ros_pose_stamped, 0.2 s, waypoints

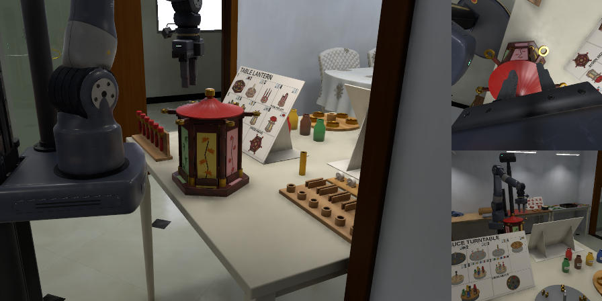R 305 281 283, 1 -1 -100, 51 86 0, 39. Base. Camera 216 -892 483, 16 93 -33, 99 -16 1
pose: {position: {x: 0.3053, y: 0.2811, z: 0.2830}, orientation: {x: 0.266, y: 0.964, z: -0.002, w: 0.005}}
gripper: {position: 0.0388}
base: {forward: 0.0000, left: 0.0000, turn_left: 0.000}

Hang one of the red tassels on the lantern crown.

pose: {position: {x: 0.2818, y: 0.3193, z: 0.2584}, orientation: {x: 0.332, y: 0.943, z: 0.002, w: 0.001}}
base: {forward: 0.0001, left: -0.0002, turn_left: 0.000}
